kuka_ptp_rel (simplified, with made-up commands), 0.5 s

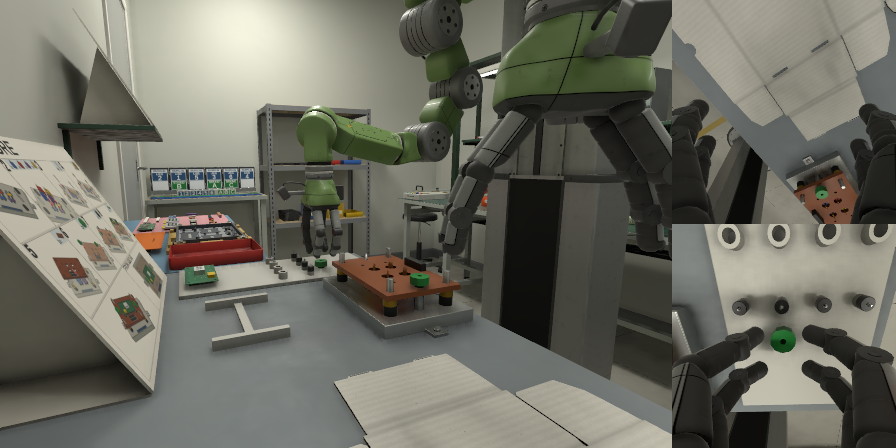R joints -9 -36 62 74 136 126 -124, 391 -144 51, 0 1 -100, -1 -100 -1, 32, tips 18 -24 146, 18 24 147, -18 25 147, -18 -24 146. L joints 32 -24 78 62 115 153 -130, 404 398 174, 0 0 -100, 83 -56 0, 126, tips 18 74 147, 18 -74 147, -18 -74 147, -18 74 147. Torso joints 768. Base. Camera 661 585 228, -38 -91 -16, -92 39 -1

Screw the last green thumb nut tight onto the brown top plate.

R: PTP_REL {A1 0.07, A2 0.74, A3 -1.76, A4 -0.26, A5 1.23, A6 -2.03, A7 1.15}
R: GRIP(25.1)
R: SET_thumb({thumb_x 0.0, thumb_y 4.0, thumb_z -0.1})
R: SET_index({index_x 0.0, index_y -4.3, index_z -0.1})
R: SET_middle({middle_x 0.0, middle_y -3.4, middle_z 0.1})
R: SET_ring({ring_x 0.0, ring_y 4.1, ring_z 0.0})
